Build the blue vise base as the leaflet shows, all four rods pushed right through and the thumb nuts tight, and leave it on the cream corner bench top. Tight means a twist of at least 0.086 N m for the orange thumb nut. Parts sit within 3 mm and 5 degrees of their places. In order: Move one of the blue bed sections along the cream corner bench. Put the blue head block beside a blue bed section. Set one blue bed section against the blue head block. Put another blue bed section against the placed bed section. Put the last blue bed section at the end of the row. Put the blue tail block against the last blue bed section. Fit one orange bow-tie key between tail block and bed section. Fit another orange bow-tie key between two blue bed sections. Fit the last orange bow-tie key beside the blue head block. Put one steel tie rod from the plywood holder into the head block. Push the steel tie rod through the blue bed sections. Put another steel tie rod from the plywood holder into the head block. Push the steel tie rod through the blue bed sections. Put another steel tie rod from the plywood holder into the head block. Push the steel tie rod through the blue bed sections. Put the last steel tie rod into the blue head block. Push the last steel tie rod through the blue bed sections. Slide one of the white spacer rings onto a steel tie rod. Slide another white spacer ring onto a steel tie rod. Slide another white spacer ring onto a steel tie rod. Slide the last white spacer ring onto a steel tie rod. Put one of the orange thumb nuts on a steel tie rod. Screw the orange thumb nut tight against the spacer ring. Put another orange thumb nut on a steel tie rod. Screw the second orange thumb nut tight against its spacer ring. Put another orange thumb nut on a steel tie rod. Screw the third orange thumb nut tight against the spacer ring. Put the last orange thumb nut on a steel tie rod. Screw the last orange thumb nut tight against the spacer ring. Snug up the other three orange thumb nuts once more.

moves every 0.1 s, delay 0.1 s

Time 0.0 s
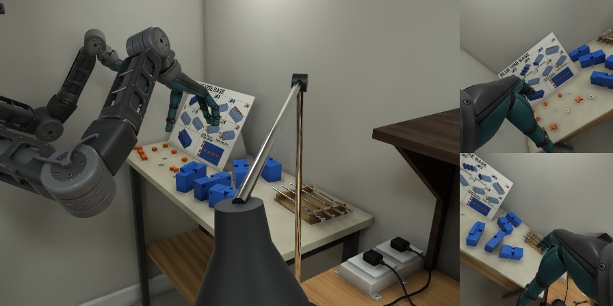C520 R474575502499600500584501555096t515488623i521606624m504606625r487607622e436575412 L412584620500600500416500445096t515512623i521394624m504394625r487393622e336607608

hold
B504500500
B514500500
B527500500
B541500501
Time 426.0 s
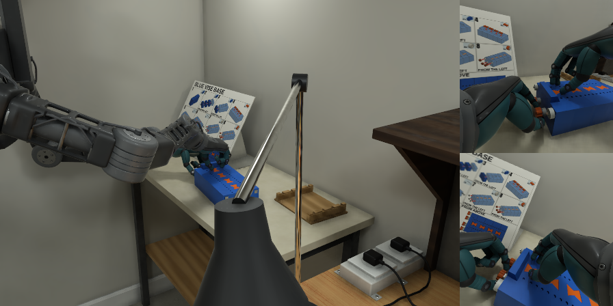C520 R487632574505594532585479549019t515530624i524564625m506564625r490540566e446579457 L476644584544575451414521454013t515473624i515434625m506457574r490460566e343624592

L501503501495504512500t500496500i500505500
L501501501496503508500i500501500
Rt496483502 Lt500496500i500499500
Rt496484502 Lt500499500i500502500
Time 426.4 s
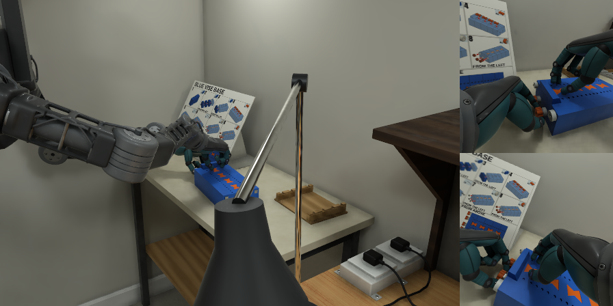C520 R487632575505594532585479549020t515530624i524564625m506564625r490540566e446579457 L476644584535576446410510457010t515471624i515436625m506457574r490460566e347623595

Lt501494498i502510498m500500499r500500499
Lt502487496i503517495m500500497r500500497
Lt502482494i503519493m500500497
L498501499m500500497r500500497
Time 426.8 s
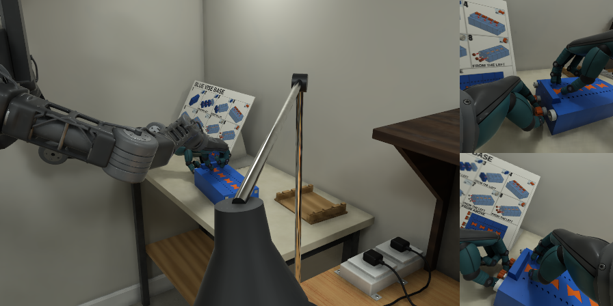C520 R487632574505594532585479549019t515530624i524564625m506564625r490540566e446579457 L476645584534576445410509457007t515469624i516438625m507457573r490460565e347623595

Lt502482494i503519493m500500497r500500497
L498501499501500499500m500500497r500500497
L497501499503500494500t501482494m500500497r500500497
L496501499506500489500m500500497r500499497
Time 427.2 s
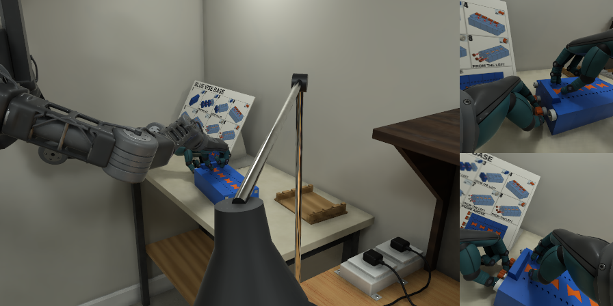C520 R487632574505594532585479549019t515530624i524564625m506564625r490540566e446579457 L476645584537576447411513457006t516468624i516438625m507456568r490460560e346623594

L495501499507500486500
L495501499507500486500m500500497r500499498
L496501499505500489500
L497501500503500493500
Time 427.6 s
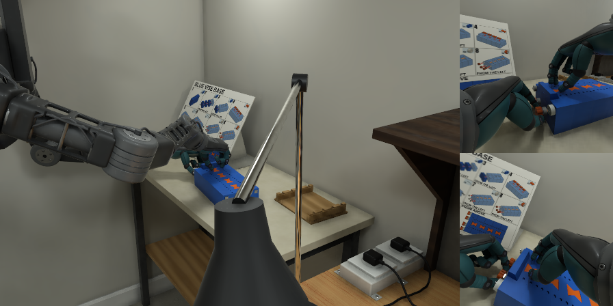C520 R487632574505594532585479549019t515530624i524564625m506564625r490540566e446579457 L476645584550573453415532459006t516468624i516438625m507456565r490459557e341624594

L497501500502500495500m500499498r500499499
Rt495483502 L497501500502500495500
L497501500502500495500
L497501500503500495500
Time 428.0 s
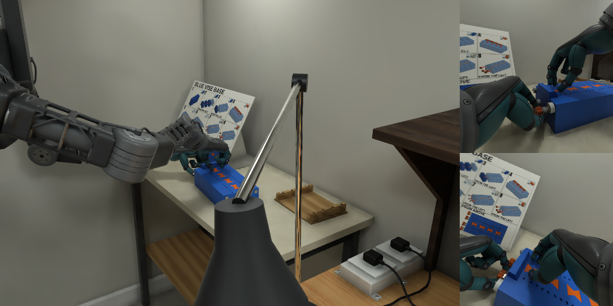C520 R487632574505594533585479549019t515530624i524564625m506564625r490540566e446579457 L476645584556570456418540460007t516468624i516438625m507455563r490458556e339624594

L497501500503500495500
L497501500502500495500
L497501500502500495500
L497501500503500495500
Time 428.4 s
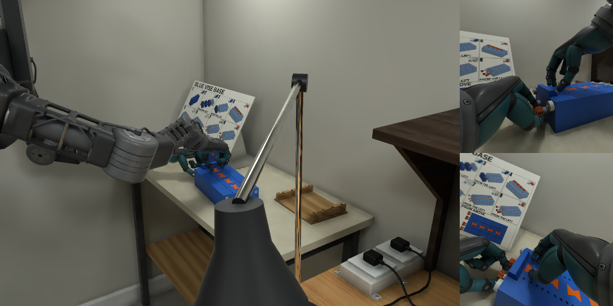C520 R487632574505594533585479549019t515530624i524564625m506564625r490540566e446579457 L476645584560568458421547462007t517468624i516438625m507455562r490458556e337624595

L497501500503500495500
L497501500502500495500
hold
hold
